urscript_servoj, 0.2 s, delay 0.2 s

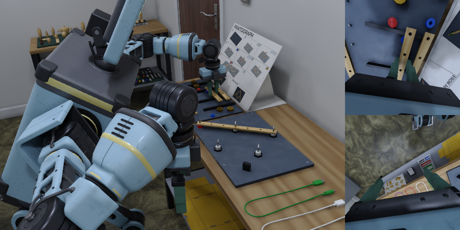R joints 146 81 -82 125 -67 114 -130, 349 -384 231, 0 -1 -100, 0 100 -1, 110. L joints 106 78 -78 94 86 -88 -55, 477 517 25, 0 1 -100, 94 33 0, 19. Torso joints 341. Base. Camera 386 -995 744, -6 88 -48, 100 3 -8
servoj([2.5500, 1.4110, -1.4268, 2.1865, -1.1691, 1.9841, -2.2771]) # right
rq_move(0) # right
servoj([1.8565, 1.3551, -1.3542, 1.6372, 1.5056, -1.5324, -0.9596]) # left
rq_move(211) # left
set_torso([0.341])
set_base([0.000, 0.000, 0.0000])

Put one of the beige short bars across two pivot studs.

servoj([1.9027, 1.3519, -1.3107, 1.6546, 1.5211, -1.6217, -0.9246]) # left
rq_move(255) # left
set_base([0.000, 0.000, 0.0004])
